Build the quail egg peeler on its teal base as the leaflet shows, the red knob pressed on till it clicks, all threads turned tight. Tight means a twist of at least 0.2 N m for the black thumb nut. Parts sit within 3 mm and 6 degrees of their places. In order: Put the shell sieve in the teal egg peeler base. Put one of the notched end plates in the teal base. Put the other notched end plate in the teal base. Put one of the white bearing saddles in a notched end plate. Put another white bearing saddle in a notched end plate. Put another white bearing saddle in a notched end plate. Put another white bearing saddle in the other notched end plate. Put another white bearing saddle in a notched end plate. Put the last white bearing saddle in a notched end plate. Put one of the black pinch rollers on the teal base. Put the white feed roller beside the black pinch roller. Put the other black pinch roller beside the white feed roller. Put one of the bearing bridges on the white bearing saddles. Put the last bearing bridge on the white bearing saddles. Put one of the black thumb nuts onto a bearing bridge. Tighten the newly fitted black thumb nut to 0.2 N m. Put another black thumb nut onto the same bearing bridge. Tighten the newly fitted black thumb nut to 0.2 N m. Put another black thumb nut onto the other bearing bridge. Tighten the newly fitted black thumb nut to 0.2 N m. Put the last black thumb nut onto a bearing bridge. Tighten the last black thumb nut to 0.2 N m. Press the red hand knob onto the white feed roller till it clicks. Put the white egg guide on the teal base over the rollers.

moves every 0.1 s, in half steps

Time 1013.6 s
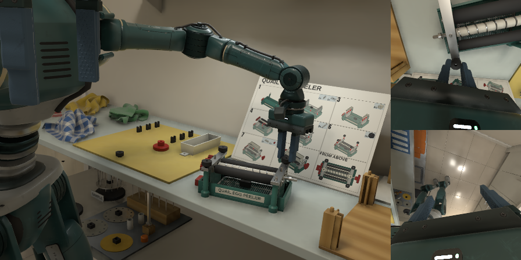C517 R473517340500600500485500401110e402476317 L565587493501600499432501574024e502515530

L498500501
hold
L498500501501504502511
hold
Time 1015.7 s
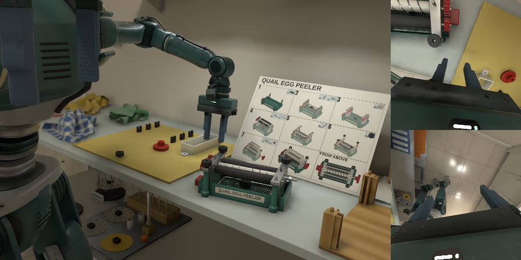C517 R473517340500600500485500401110e402476317 L515588527494599487414501551039e459512571

L400516541495482506500
L398514536493484504500
L395514533493484504500
L394514529493484504500e386500504
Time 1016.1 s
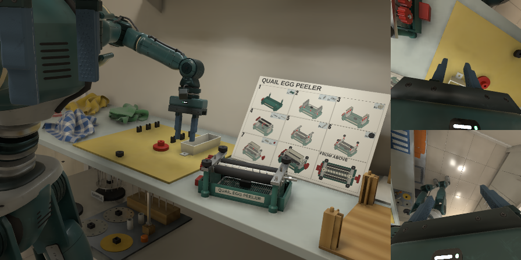C517 R473517340500600500485500401110e402476317 L492591535493598482408501540039e436513576

L394514524493482504500e381500495
L397512517493484504500e381500487
L393514514493484504500
L390514511493484504500
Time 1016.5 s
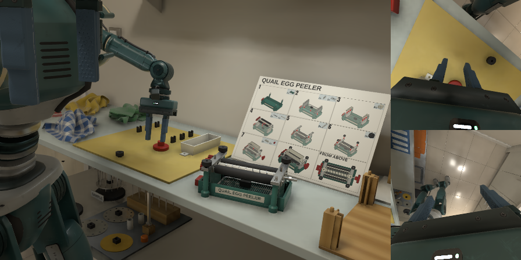C517 R473517340500600500485500401110e402476317 L469594538494597476404501527039e410512573

L392514508492484502500e390478457
L394514508494484502500
L401514505494486502500e427452454
L428516503495490504500e467448475
